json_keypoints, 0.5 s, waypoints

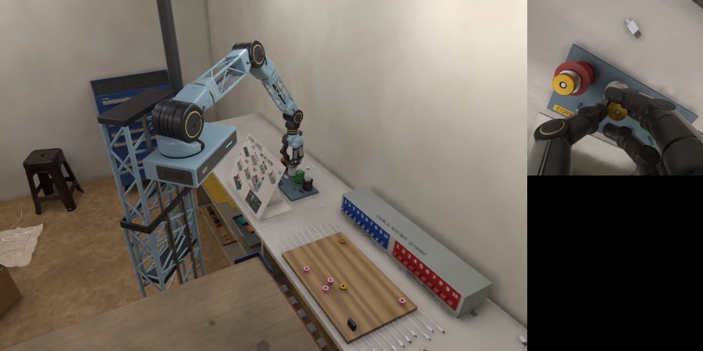R 263 738 106, -1 0 -100, 96 -29 -1, 27, tips 0 -22 174, 30 -6 171, 0 29 180, -30 -8 171. Base. Camera 759 -1016 1156, -30 79 -53, 94 34 -2
{"arm": {"points": [264.0, 738.6, 225.9, 240.6, 745.2, 106.0, 285.9, 731.3, 105.8], "thumb": [0.0, -22.1, 174.4], "index": [30.3, -6.2, 171.2], "middle": [0.0, 28.5, 179.8], "ring": [-30.3, -8.1, 171.2]}, "base": [0.0, 0.0, 0.000]}

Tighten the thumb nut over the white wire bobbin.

{"arm": {"points": [270.2, 736.0, 250.9, 236.5, 745.8, 131.0, 302.8, 724.7, 130.8], "thumb": [0.0, -37.8, 175.3], "index": [30.3, 21.0, 176.3], "middle": [0.0, 37.4, 178.2], "ring": [-30.3, 18.7, 176.3]}, "base": [-0.1, 0.0, 0.001]}
